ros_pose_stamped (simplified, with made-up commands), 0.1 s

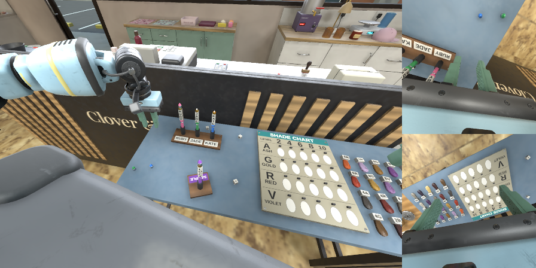R 399 -280 1180, 0 0 -100, 0 100 0, 110. L 438 347 1020, 0 0 -100, -32 95 0, 31. Base. Head 22 47. Camera 146 30 1387, 63 26 -73, 38 -92 0
right_pose: {position: {x: 0.3987, y: -0.2802, z: 1.1797}, orientation: {x: 0.001, y: 1.000, z: -0.002, w: 0.002}}
right_gripper: {position: 0.1100}
left_pose: {position: {x: 0.4378, y: 0.3467, z: 1.0196}, orientation: {x: -0.163, y: 0.987, z: -0.001, w: 0.002}}
left_gripper: {position: 0.0306}
base: {forward: 0.0000, left: 0.0000, turn_left: 0.000}
head: {pan: 0.392, tilt: 0.825}

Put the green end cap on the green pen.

right_pose: {position: {x: 0.3986, y: -0.2801, z: 1.1798}, orientation: {x: 0.001, y: 1.000, z: -0.002, w: 0.002}}
left_pose: {position: {x: 0.4003, y: 0.3615, z: 0.9896}, orientation: {x: -0.244, y: 0.970, z: -0.001, w: 0.002}}
